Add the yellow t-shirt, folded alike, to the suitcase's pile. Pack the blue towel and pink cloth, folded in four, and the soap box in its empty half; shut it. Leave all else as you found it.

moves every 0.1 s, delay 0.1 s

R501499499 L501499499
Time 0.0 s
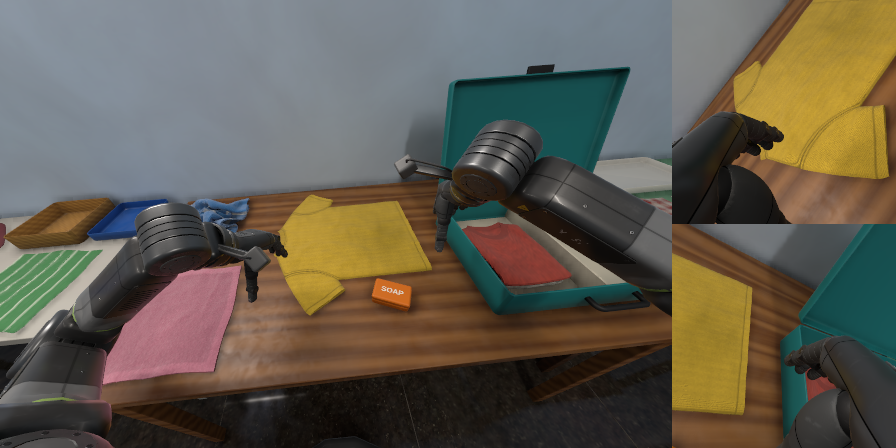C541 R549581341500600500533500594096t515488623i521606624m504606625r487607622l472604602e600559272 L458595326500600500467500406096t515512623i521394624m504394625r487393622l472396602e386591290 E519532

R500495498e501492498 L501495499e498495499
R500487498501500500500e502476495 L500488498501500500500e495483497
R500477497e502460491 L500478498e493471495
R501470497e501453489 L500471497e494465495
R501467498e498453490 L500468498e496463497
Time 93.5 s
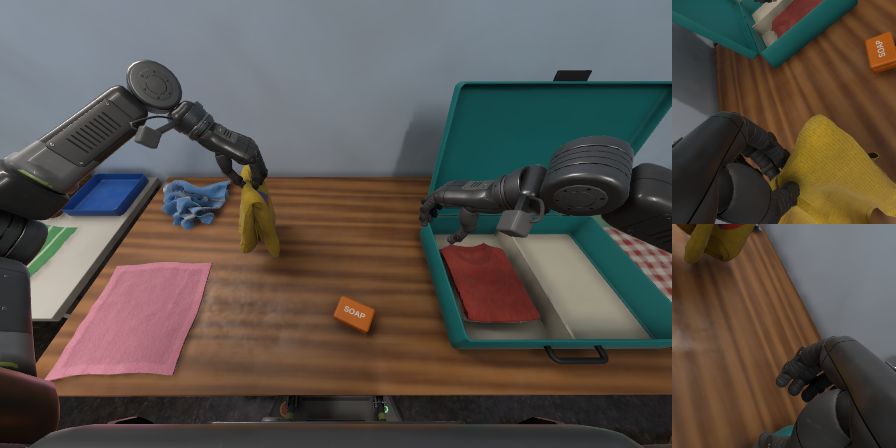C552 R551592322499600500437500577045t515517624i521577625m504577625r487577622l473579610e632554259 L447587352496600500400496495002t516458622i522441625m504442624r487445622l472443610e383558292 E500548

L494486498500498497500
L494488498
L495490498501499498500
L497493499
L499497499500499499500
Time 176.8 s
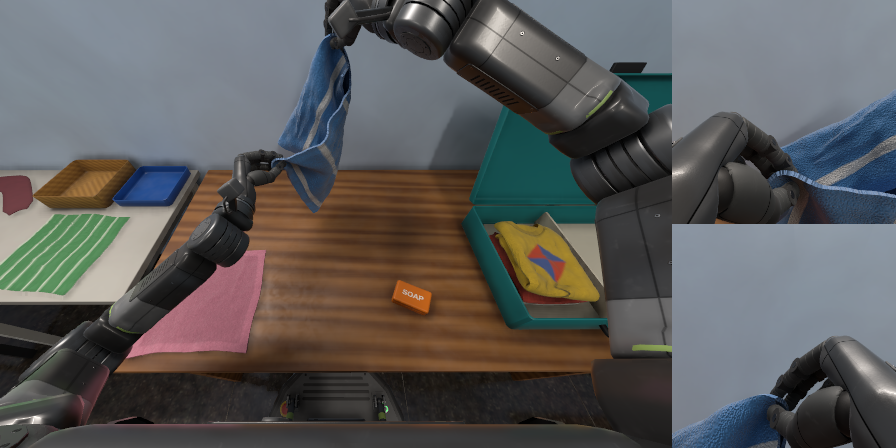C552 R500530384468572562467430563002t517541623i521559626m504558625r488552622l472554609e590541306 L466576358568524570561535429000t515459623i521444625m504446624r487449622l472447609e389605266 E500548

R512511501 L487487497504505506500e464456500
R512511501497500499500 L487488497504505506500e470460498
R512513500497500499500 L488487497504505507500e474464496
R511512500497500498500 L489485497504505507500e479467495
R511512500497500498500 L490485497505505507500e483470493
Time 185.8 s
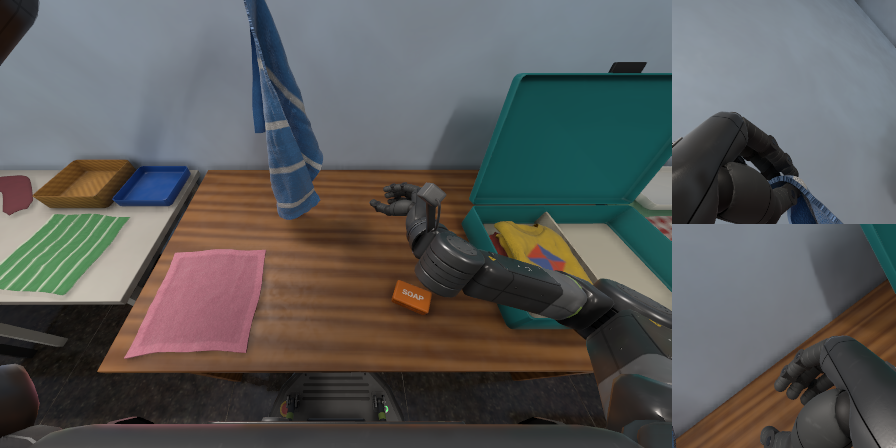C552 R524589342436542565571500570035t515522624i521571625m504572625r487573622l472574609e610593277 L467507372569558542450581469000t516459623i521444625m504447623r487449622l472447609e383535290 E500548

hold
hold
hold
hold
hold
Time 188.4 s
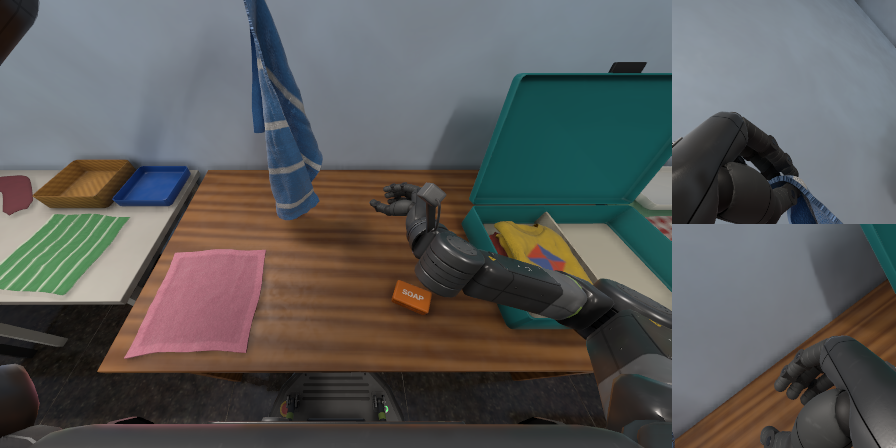C552 R524589342436542565571500570035t515522624i521571625m504572625r487573622l472574609e610593277 L467507372569558542450581469000t516459623i521444625m504447623r487449622l472447609e383535290 E500548

Le501508504
L501499499500499501500
L501498498500497500500
L502498498500495500500
L501497497500494500500
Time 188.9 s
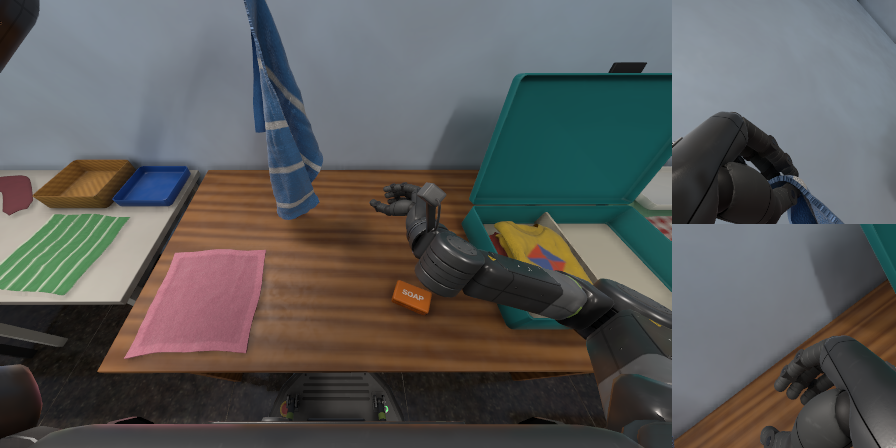C552 R524589342436542565571500570035t515522624i521571625m504572625r487573622l472574609e610593277 L467507372568558545451581467000t516459623i521444625m504447623r487449622l472447609e383536289 E500548

L502497498500493501500
L502498498500493500500
L502498498500492500500
L501498498499492500500
L502497498499491500500
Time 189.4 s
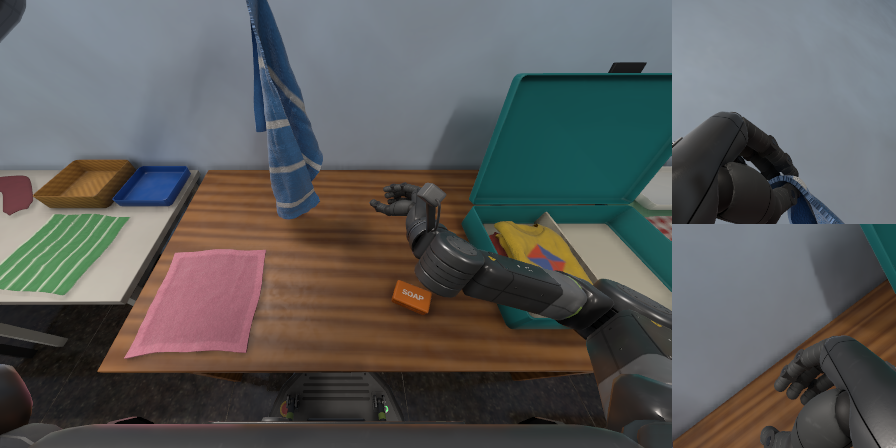C552 R524589342436542565571500570035t515522624i521571625m504572625r487573622l472574609e610593277 L467506372562559552455581462000t516459623i521444625m504447624r487449622l472447609e381530285 E500548

L503497497500491500500
L503497497500490500500
L502497497500490500500
L502497497500489500500
L503497497499489500500
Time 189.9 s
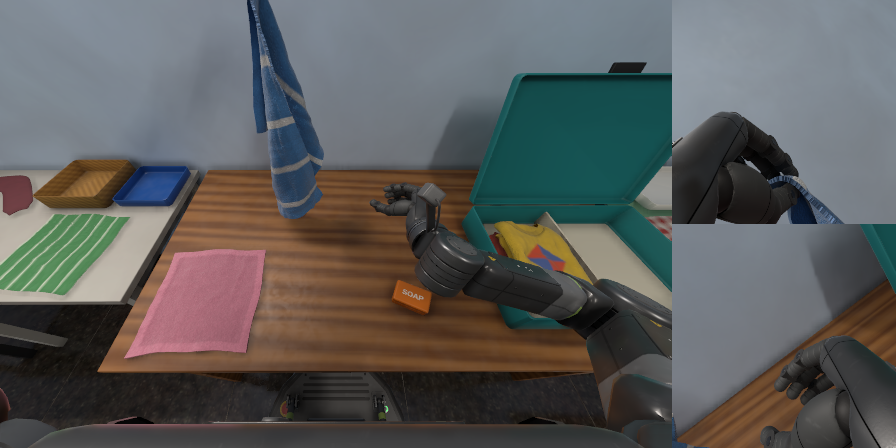C552 R524589342436542565571500570035t515522624i521571625m504572625r487573622l472574609e610593277 L467506372553559560462581455000t516459623i521444625m504447624r487449622l472447609e381517278 E500548

L503497497499489500500
L503497499499488500500
L502497500500487500500
L503496499500486500500
L503496498500486500500
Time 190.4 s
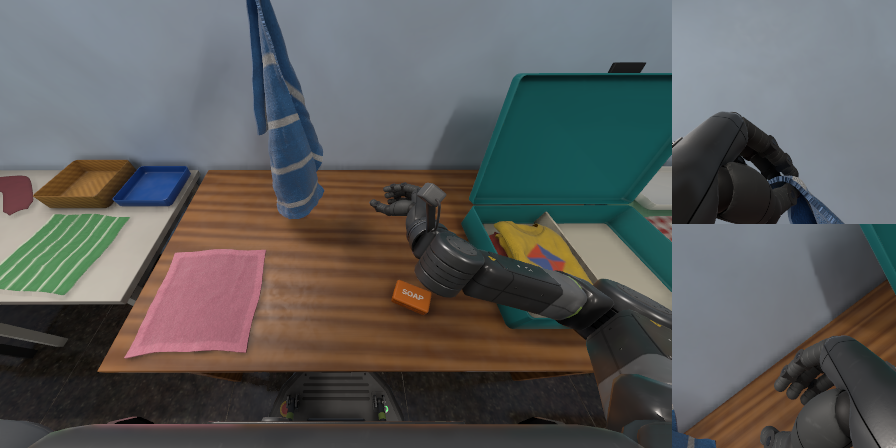C552 R524589342436542565571500570035t515522624i521571625m504572625r487573622l472574609e610593277 L468505372540560569471580447000t516459623i521444625m504446624r487449622l472447609e383515278 E500548

L503496498500486500500
L503497498499487500500e510489504
L504496498499487500500
L503496498500486500500
L503497498500485500500
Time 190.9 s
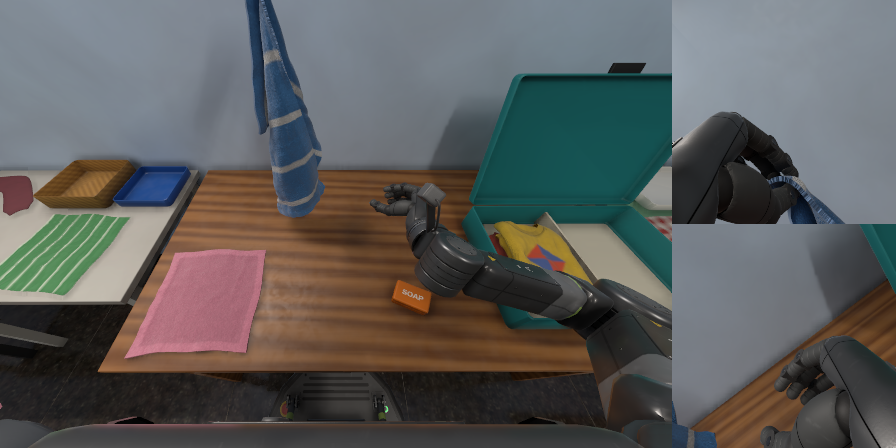C552 R524589342436542565571500570035t515522624i521571625m504572625r487573622l472574609e610593277 L469504372524561576484579441000t516459623i521444625m504446624r487449622l472447609e388511281 E500548

L503496498500485500500
L504496498499486500500
L504497499499486500500
L503497499499485500500e523483506
L503497499499485501500
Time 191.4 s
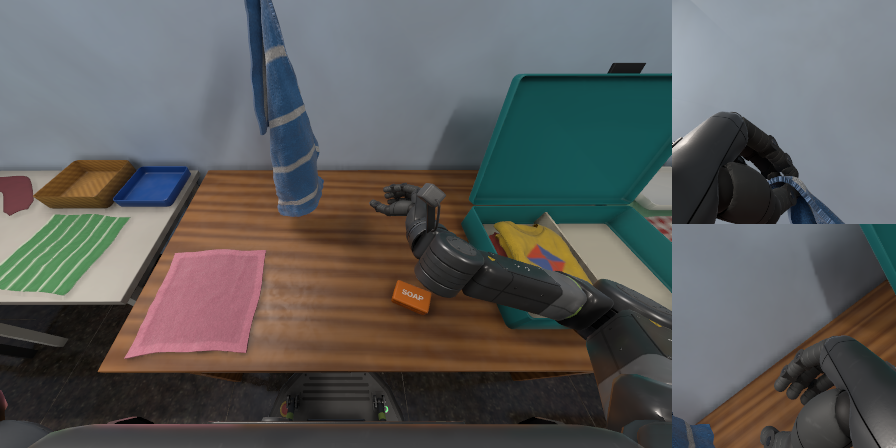C552 R524589342436542565571500570035t515522624i521571625m504572625r487573622l472574609e610593277 L470503372505562579499579438000t515459623i521444625m504446624r487449622l472447609e397504285 E500548

L503496499500486501500
L504498499499486500500
L503497499500486500500
L503497499499486500500
L502496499500486500500e527488504
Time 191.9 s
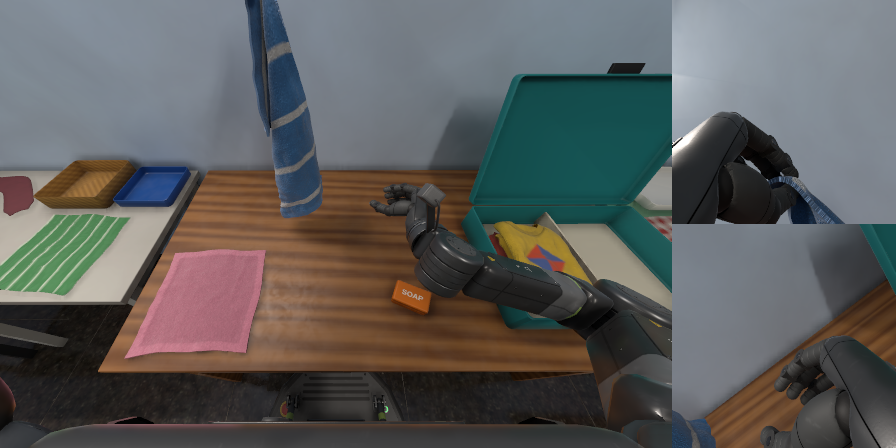C552 R524589342436542565571500570035t515522624i521571625m504572625r487573622l472574609e609593277 L470502372486562577513578439000t515459623i521444625m504446624r487449622l472447609e409498288 E500548

L503497499499486500500e528489503
L503497499500487500500
L502497500499487500500
L502496500500487500500e526491502
L501497500499488500500e527490500
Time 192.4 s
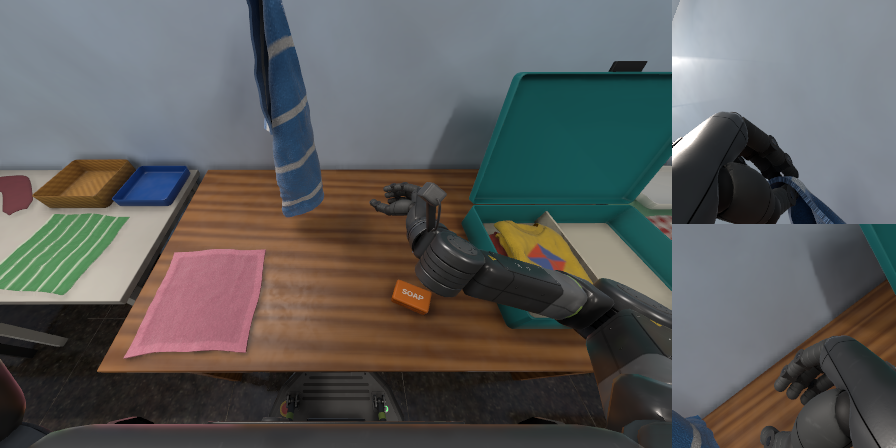C552 R524589342436542565571500570035t515522624i521571625m504572625r487573622l472574609e609593277 L471501372468563571528577443000t515459623i521445625m504445624r487449622l472447609e421494289 E500548

L502497499500488500500
L501497499500489500500
L501498499500489501500
L501498500499490500500
L501498500499490500500
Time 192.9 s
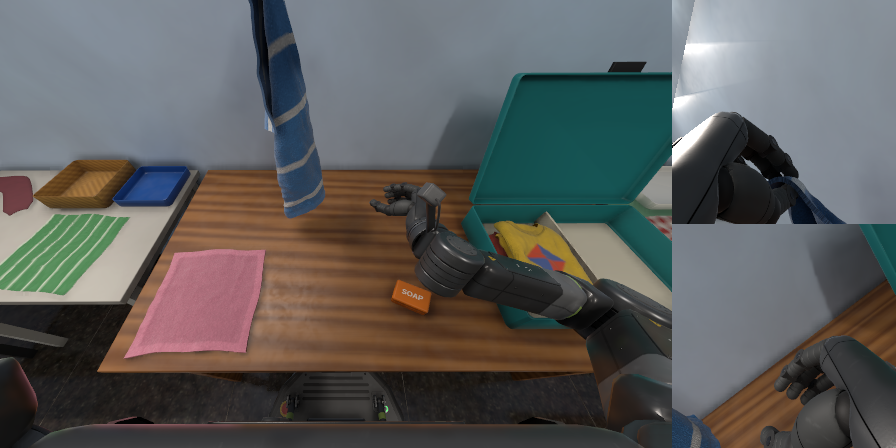C552 R524589342436542565571500570035t515522624i521571625m504572625r487573622l472574609e609593277 L471500372456563564537577448000t514459623i521445625m504445624r487449622l472447609e433492291 E500548

L501497500500490500500
L500497499500491500500
L500497499500492500500
L500498499500493500500
L500498499500493500500
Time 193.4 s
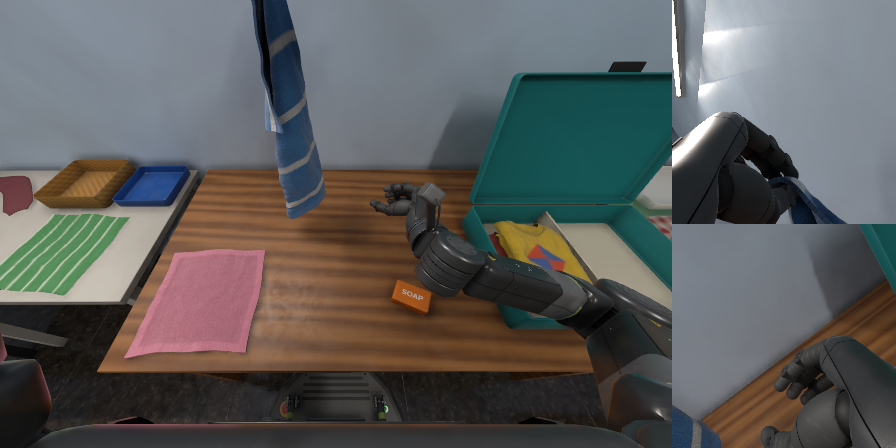C552 R524589342436542565571500570035t515522624i521571625m504572625r487573622l472574609e609593277 L472499372448564556544577454000t514459623i521445625m504445624r487449622l472447609e441493292 E500548

L500498499500493500500
L500498499500494500500
L500498499500495500500
hold
hold
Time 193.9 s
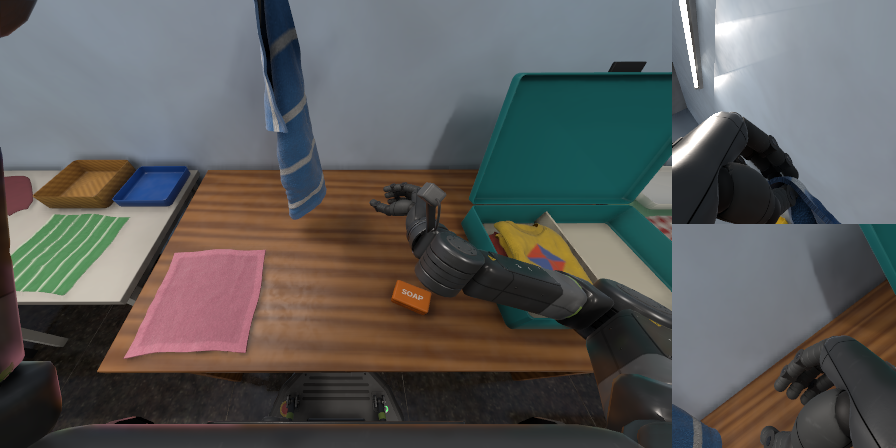C552 R524589342436542565571500570035t515522624i521571625m504572625r487573622l472574609e609593277 L472499372442564550549577458000t514459623i521445625m504445624r487449622l472447609e447494293 E500548

hold
hold
hold
L498499498
L497499498
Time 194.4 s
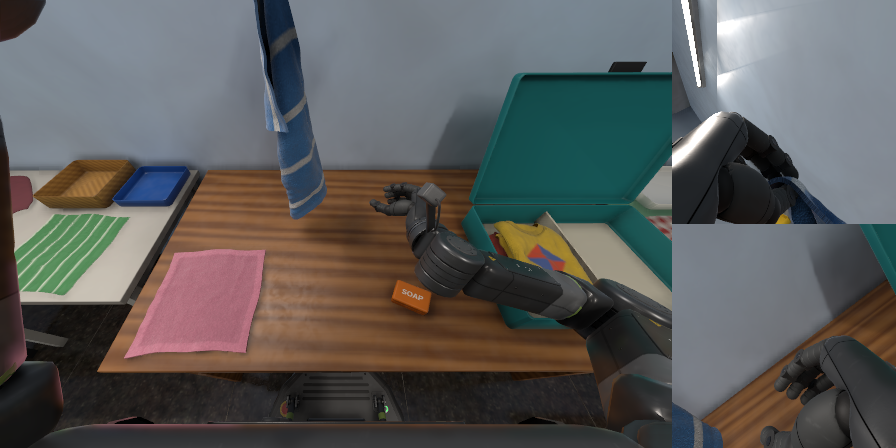C552 R524589342436542565571500570035t515522624i521571625m504572625r487573622l472574609e609593277 L472499372442564550549577458000t514459623i521445625m504445624r487449622l472447609e447494293 E500548

hold
hold
hold
hold
hold
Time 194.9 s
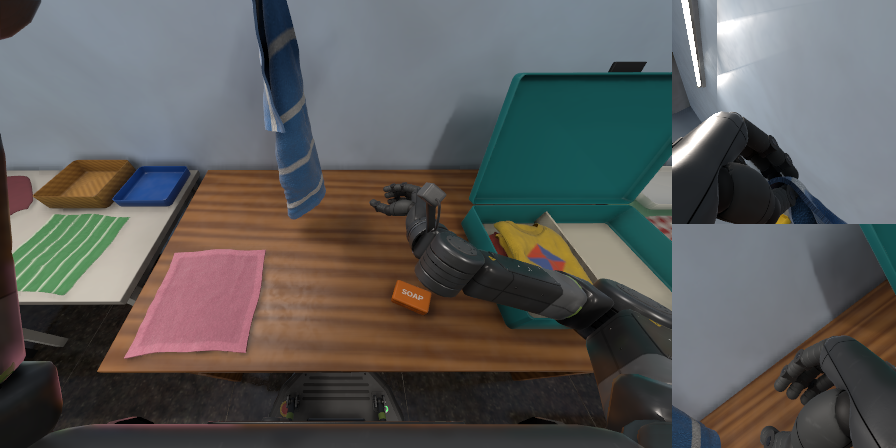C552 R524589342436542565571500570035t515522624i521571625m504572625r487573622l472574609e609593277 L472499372442564550549577458000t514459623i521445625m504445624r487449622l472447609e446494293 E500548

hold
hold
hold
hold
hold
hold
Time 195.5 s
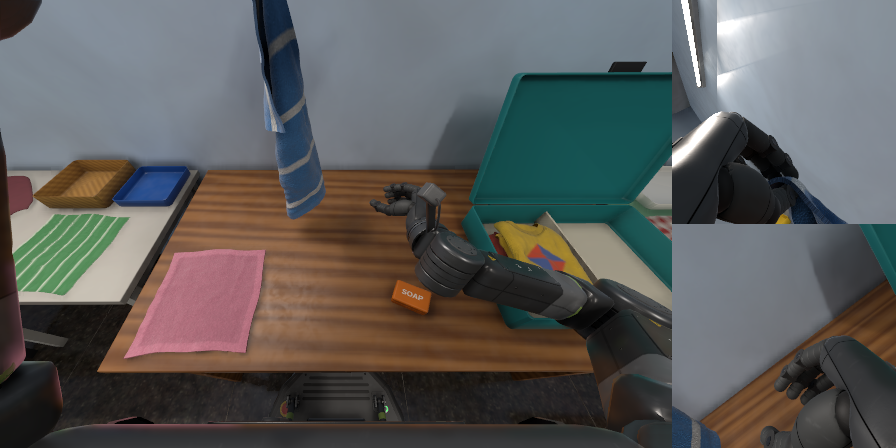C552 R524589342436542565571500570035t515522624i521571625m504572625r487573622l472574609e609593277 L472499372442564550549577458000t514459623i521445625m504445624r487449622l472447609e446494293 E500548

hold
hold
hold
hold
hold
hold
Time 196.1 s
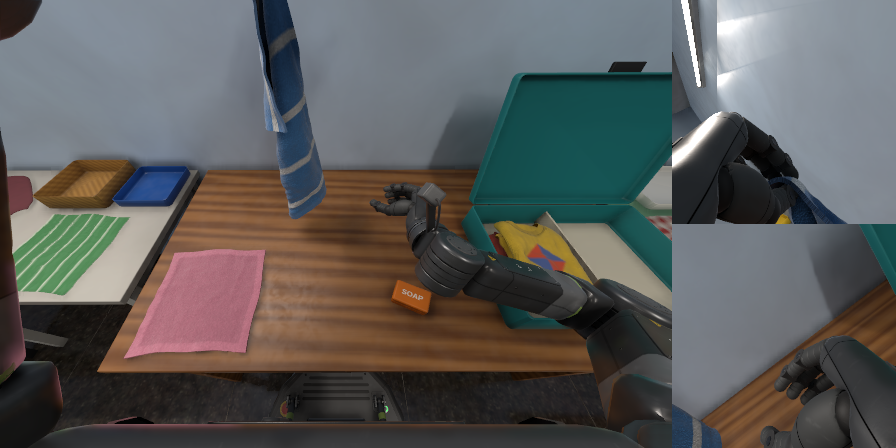C552 R524589342436542565571500570035t515522624i521571625m504572625r487573622l472574609e609593277 L472499372442564550549577458000t514459623i521445625m504445624r487449622l472447609e446494293 E500548

hold
hold
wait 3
R500499499500499500500 L499498498500501500500
R501500500500498500500 L499498498500503500500
R502500500500497500500 L499498497500505500500
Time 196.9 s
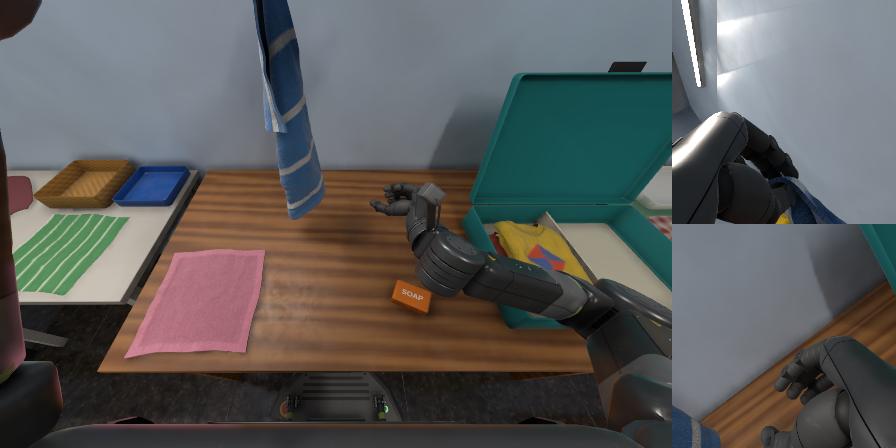C552 R525589342436542564571500571035t515522624i521571625m504572625r487573622l472574609e610592276 L472499372442564551548577458000t514459623i521445625m504445624r487449622l472447609e446494293 E500548

R502500500500497500500 L498499496500506500500e488494495
R502499500500496500500 L498499496500507500500
R503500500500496501500 L499499497500507499500
R503501500500496501500 L499499497500508499500
R504501501500496501500 L499499497500508500500
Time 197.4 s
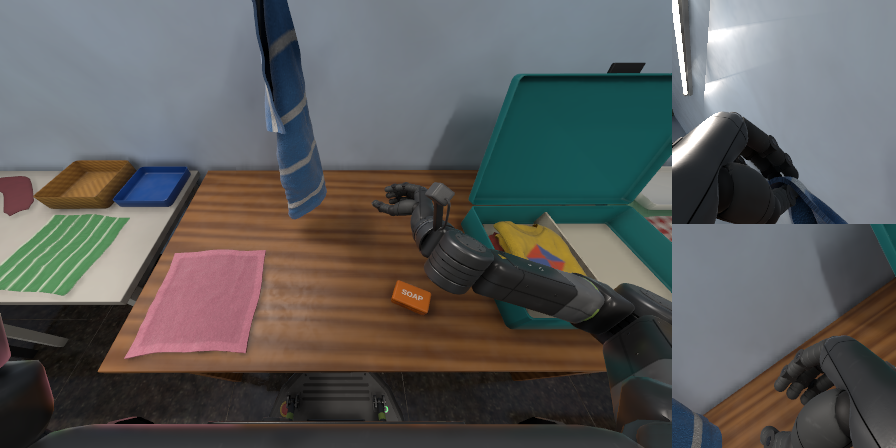C552 R526590343431541560566501575035t515522624i521571625m504572625r487573622l472574609e615590273 L473499372449564557543576452000t514459623i521445625m504445624r487449622l472447609e439492292 E500548

R503500501501495500500 L498499497501509500500
R504500501501495501500 L498499497501509500500
R504500502500494501500 L498498496500510499500
R504500502500494501500 L499498496500510500500
R504500502500494500500 L499499496500511500500
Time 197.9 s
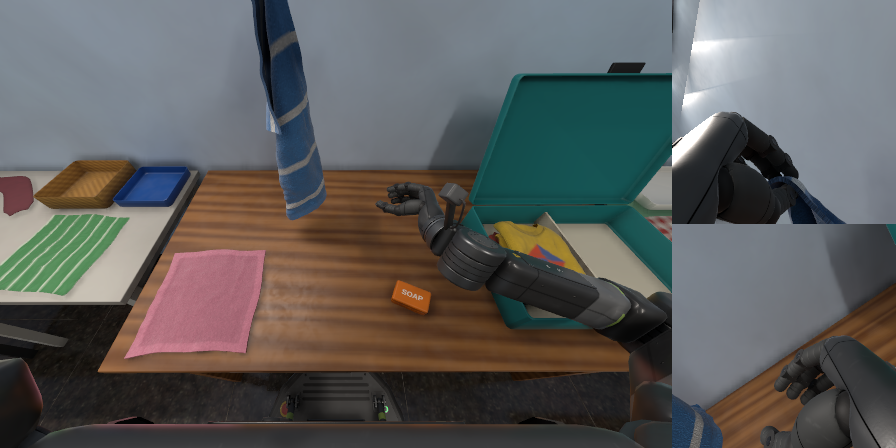C552 R528591343426540554560502580035t515522624i521571625m504572625r487573622l472574609e620585268 L473499371458564564536577447000t514459623i521445625m504445624r487449622l472447609e430492290 E500548

R503501501500494500500 L499499496500511500500
R503501502500494501500 L498499496500511499500e480500493
R503501503501494501500 L498499496500512499500
R504501502501493501500 L498499497500512500500
R504500503500493501500 L499498496501513500500
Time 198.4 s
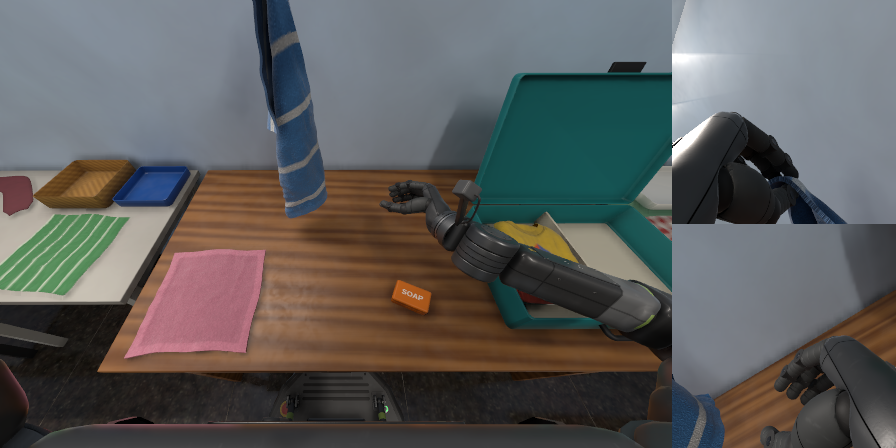C552 R530591344420539546550502587035t515522624i521571625m504572625r487573622l472574609e624581263 L473499370472564571524577441000t515459623i521445625m504445624r487449622l472447609e420492287 E500548

R503500503500493501500 L499499496501513500500
R502501503500493501500 L498499496500513499500
R502502503500492501500 L498499497500513500500
R502501503500492501500 L498499497500514500500e476507494
R502501503500492501500 L499499497501514500500
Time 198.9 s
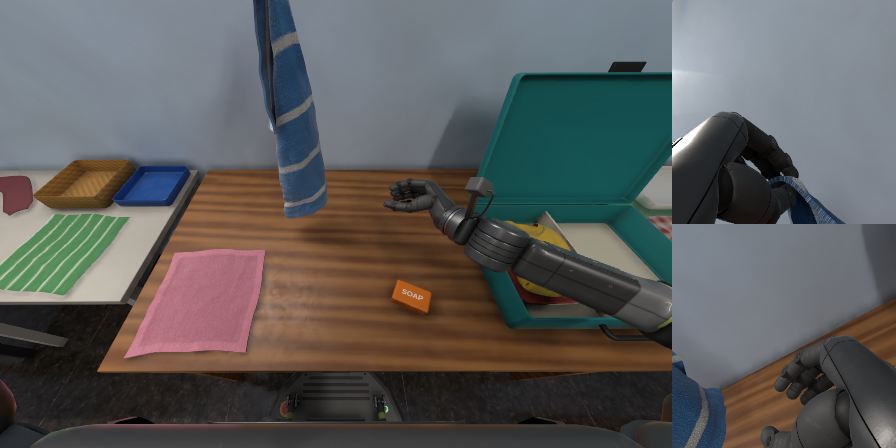C552 R531592346415537536540503592035t515522624i521571625m504572625r487573622l472574609e627576261 L474499369486564576512577438000t515459623i521444625m504446624r487449622l472447609e409495285 E500548

R501501503501493501500 L498499496501514499500
R500501504501493501500 L498500496500515499500
R500501504500492501500 L498499497500515500500
R500501504500492501500 L498498497500515500500
R500501504500492501500 L499499497500515500500
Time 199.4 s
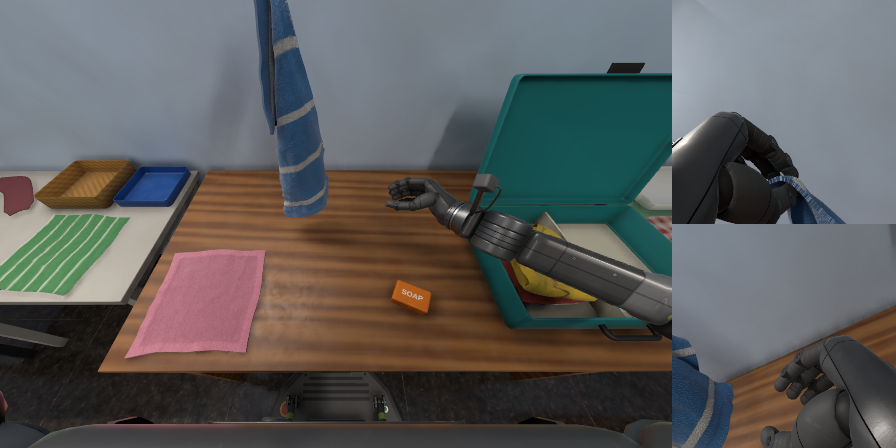C552 R532594348410535524526503596035t515522624i521571625m504572625r487573622l472574609e628573261 L475499368507563577495578437000t515459623i521444625m504446624r487449622l472447609e398501283 E500548

R499501504500492501500 L499499497500515499500e481512493
R499501505500492501500 L499499497501515499500
R498501504501492501500 L498499497501515500500
R498501504501492501500 L499500498500515500500
R497501504500492501500 L499499498500515500500
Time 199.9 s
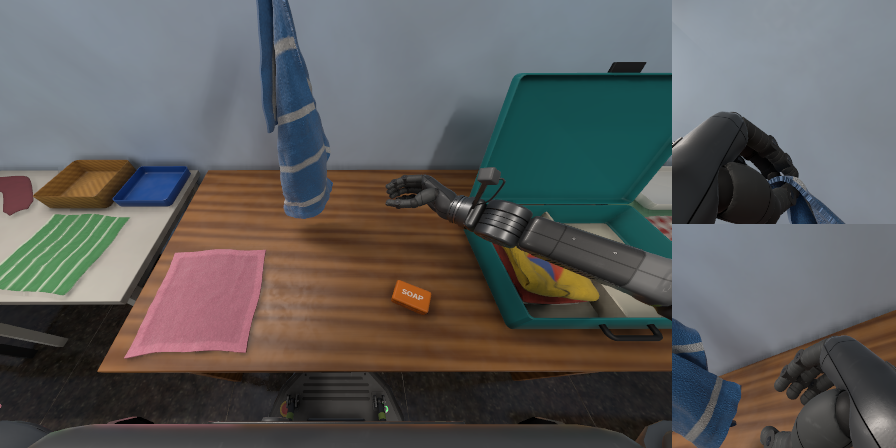C552 R531594349407534513514503599035t515522624i521571625m504572625r487573622l472574609e628567265 L475499367524563574481578440000t515459623i521444625m504446624r487449622l472447609e390507281 E500548

R498501505500492501500 L499499498500515500500
R498501505500492502500 L499499497500515500500
R499501505500492501500 L499499497500515499500e492505494
R498501505500493501500 L499499497500515499500
R498501505500493500500 L499498497501515500500
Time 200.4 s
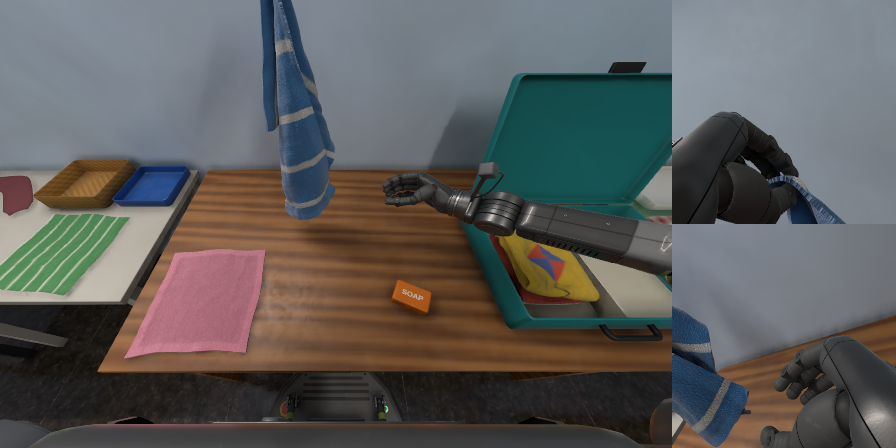C552 R531595352405531499500503600035t515522624i521571625m504572625r487573622l472574609e625552274 L476499366544563564466578447000t516459623i521444625m504446624r487449622l472447609e385511278 E500548

R497502504500493501500 L500498497501515500500
R497501504501492501500 L500499498501514500500
R496502504500493501500 L500499498500513499500
R496501505500493501500 L500499498500513500500
R496500504500493501500 L500499498500513500500
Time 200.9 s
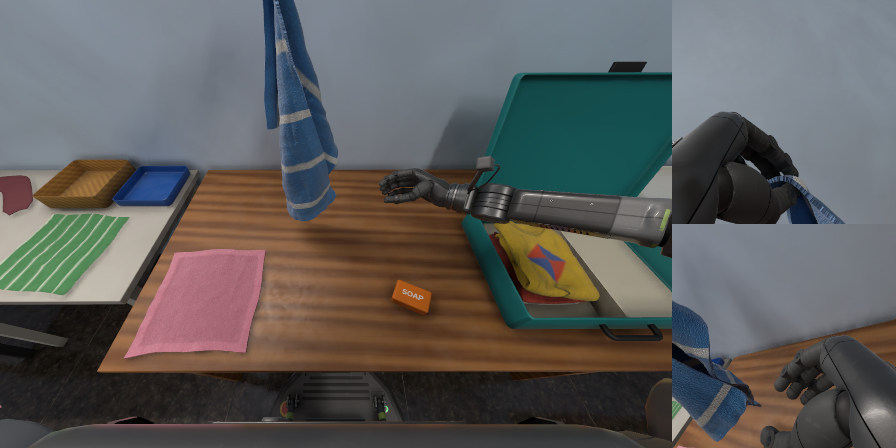C552 R529596354405530489489502599035t515522624i521571625m504572625r487573622l472574609e620547282 L477499365556562554456578456000t516459623i521444625m504446624r487449622l472447609e384517282 E500548

R496500504501493501500 L500499497501514500500
R496500504501493500500 L500499497501513500500
R496501504500494500500e491501511 L500499497501513500500
R495500503500494501500e491504511 L501499498501512500500
R495501503500494501500e493506508 L501499498500512500500
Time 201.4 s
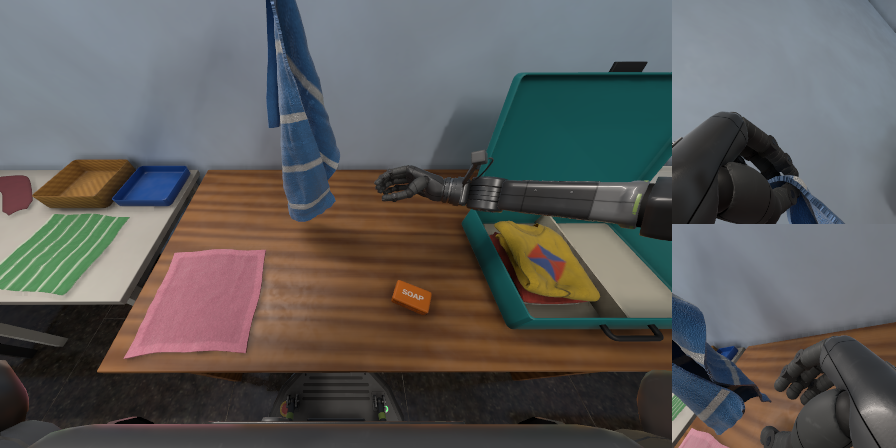C552 R527597356407528477477502597035t515522624i521571625m504572625r487573622l472574609e616546287 L477499364567562540447579468000t516458623i521444625m504447623r487449622l472447609e386528290 E500548

R495500504501494501500 L501499498500511500500
R495500504500495501500 L501499498500510500500
R495500503500495501500 L500499498500510500500
R495500503500495501500 L500498498500510500500
R496500503501496500500 L500499498500509500500
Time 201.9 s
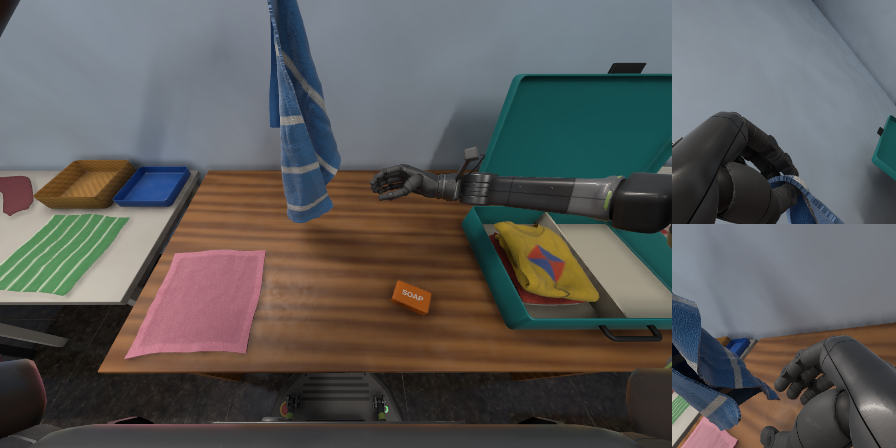C552 R525598357409527470469501595035t515522624i521571625m504572625r487573622l472574609e611548292 L478499363573562529443579477000t516458623i521444625m504447623r487449622l472447609e390533296 E500548

R496500503500496500500 L501499498500508500500
R496500502500496501500 L501499498501508500500
R496500502500496501500 L501498498501508499500e511506511
R496500502500497501500 L500499499500507500500
R496499502500497500500 L501499499500506500500e513508510
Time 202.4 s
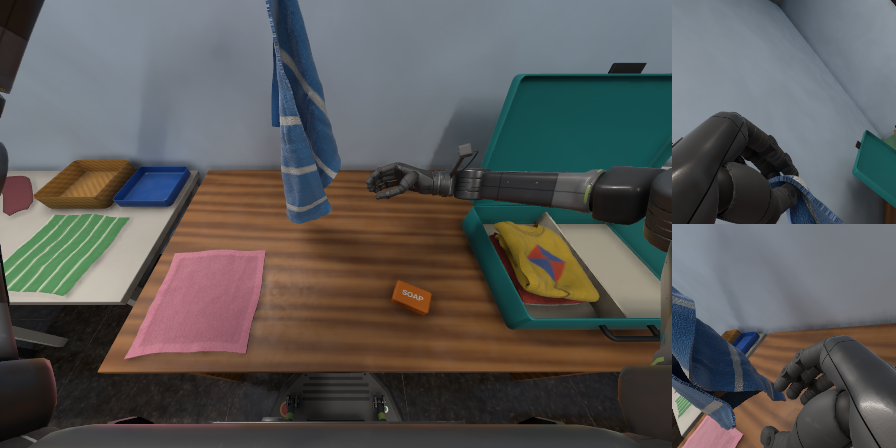C552 R524598359411526463462500593035t515522624i521571625m504572625r487573622l472574609e607548295 L478499362577561519441579485000t516458623i521444625m504447623r487449622l472447609e395535300 E500548

R496499502500497500500 L500498498500506500500
R497499501501497500500 L501499498500505500500
R498501500 L500500499500503500500
hold
hold
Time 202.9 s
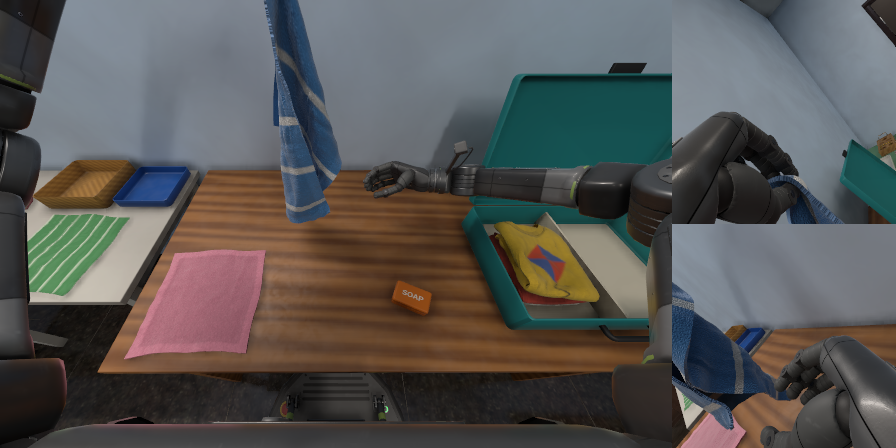C552 R522598360412526460458500591035t515522624i521571625m504572625r487573622l472574609e605549297 L479499362578561513439579490000t516458623i521444625m504447623r487449622l472447609e399537303 E500548

R500498499
hold
hold
hold
hold
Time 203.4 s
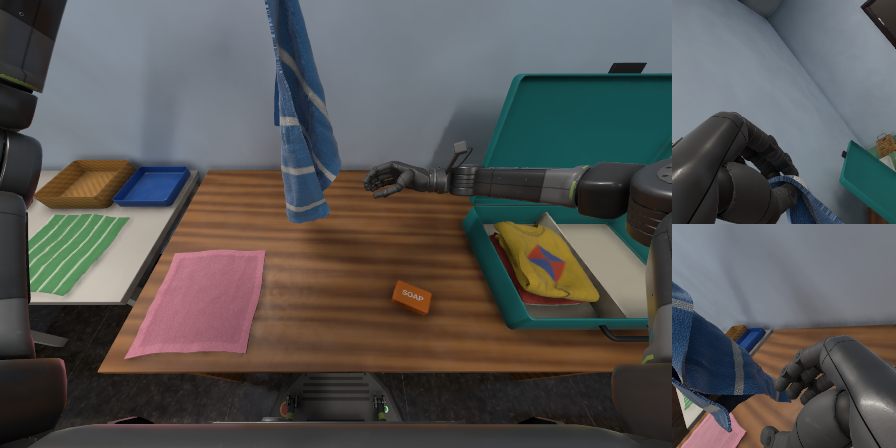C552 R522598360412526460459500591035t515522624i521571625m504572625r487573622l472574609e605549297 L479499362578561513440579490000t516458623i521444625m504447623r487449622l472447609e398537303 E500548

hold
hold
hold
hold
hold
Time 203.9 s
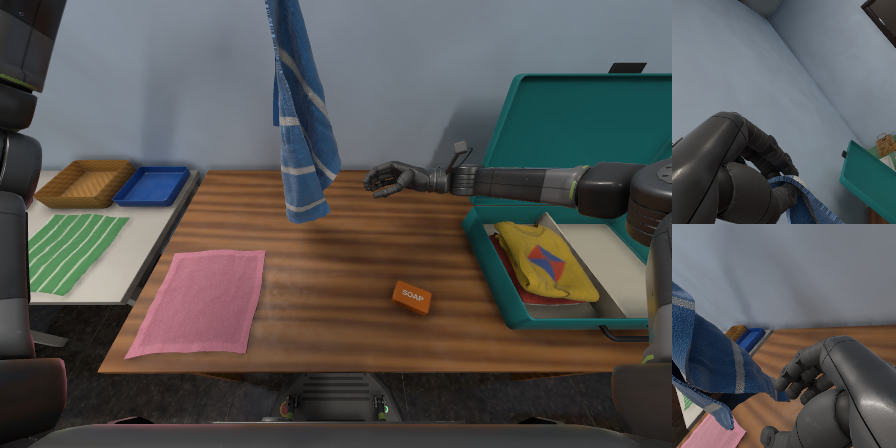C552 R522598360412526460459500591035t515522624i521571625m504572625r487573622l472574609e605549297 L479499362578561513440579490000t516458623i521444625m504447623r487449622l472447609e398537303 E500548

hold
R499499497500501501500
R497499495499503501500 L501499498
R495499493499504502500
R494499493499505502500
R493500492500505502500
R492501492500506502500
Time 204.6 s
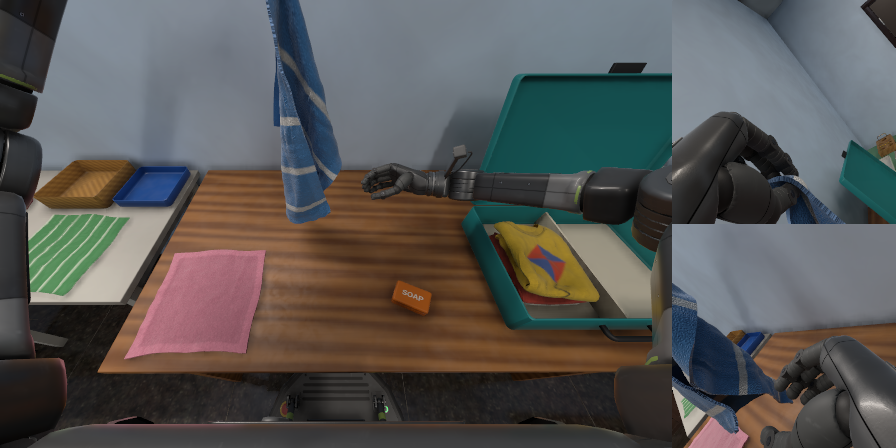C552 R520598358409524465464500593035t515522624i521571625m504572625r487573622l472574609e608550295 L479499362578561513440579490000t516458623i521444625m504447623r487449622l472447609e398537303 E500548

R490501491500506502500
R489501491499506502500
R487501490499506502500
R486501490499506502500
R484501490499505502500
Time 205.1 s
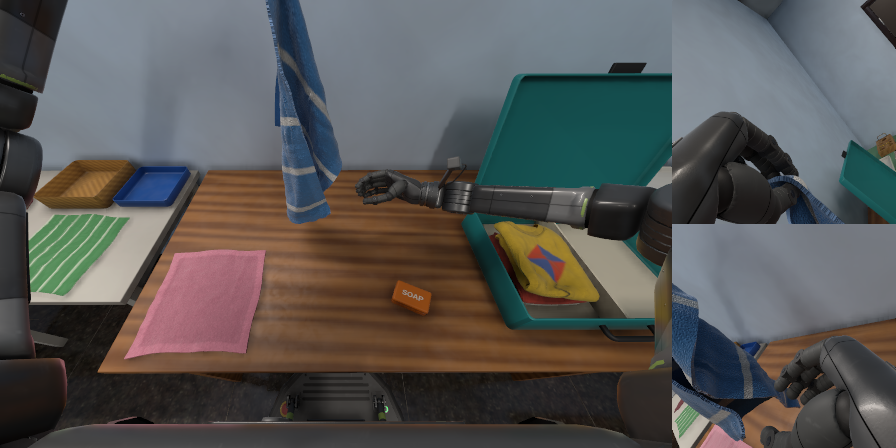C552 R515599354406520474473500596035t515522624i521571625m504572625r487573622l472574609e612556291 L479499362578561513440579490000t516458623i521444625m504447623r487449622l472447609e398537303 E500548

R484501491500504502500
R482501491500504502500
R482502491500503501500
R481502492
R481502493500501500500
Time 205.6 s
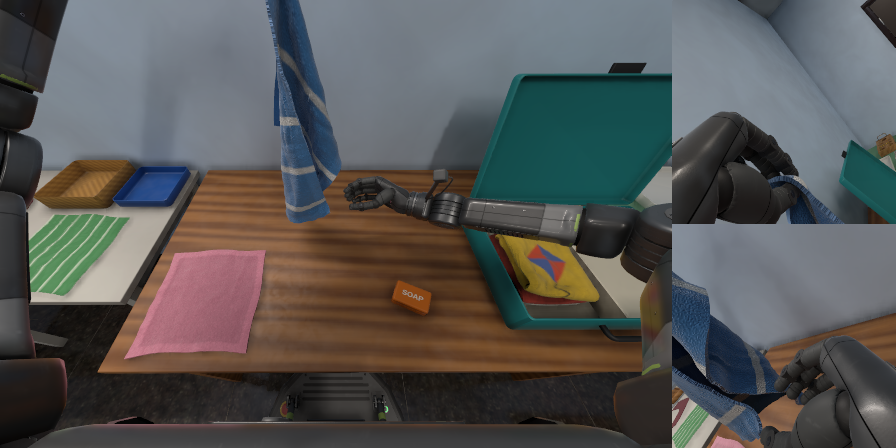C552 R506600351404518480479500598035t515522624i521571625m504572625r487573622l472574609e612564290 L479499362578561513439579490000t516458623i521444625m504447623r487449622l472447609e399537303 E500548

R481502493
R481502493
R481502494
R482502495
R483502496
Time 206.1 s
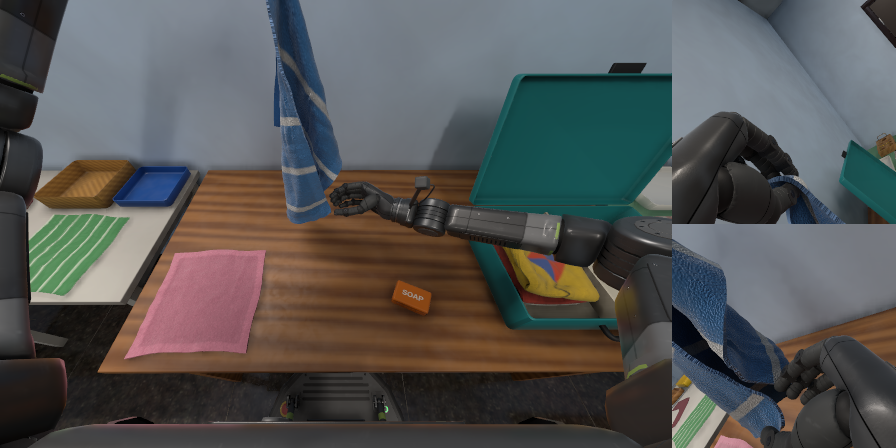C552 R497602348404518480480500598035t515522624i521571625m504572625r487573622l472574609e608571291 L479499362578561513440579490000t516458623i521444625m504447623r487449622l472447609e399537303 E500548

R485502496
R486501497
R489501497
R493500498
hold
